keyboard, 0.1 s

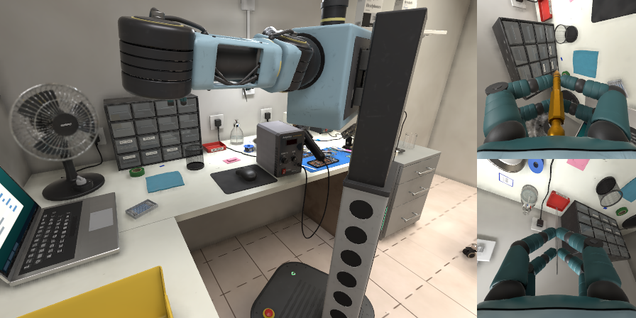R 30 116 1140, -47 82 33, -58 0 -82, 0, tips 19 -7 130, 19 6 130, -19 9 130, -19 -7 131. L -204 114 791, -21 72 66, 22 69 -69, 4, tips 19 10 109, 19 -10 109, -19 -6 107, -19 6 107. Base. Camera 1214, -1 39 92, 100 2 0

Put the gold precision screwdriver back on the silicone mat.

R> a1 L> a1 x4 B 2 2 0.2
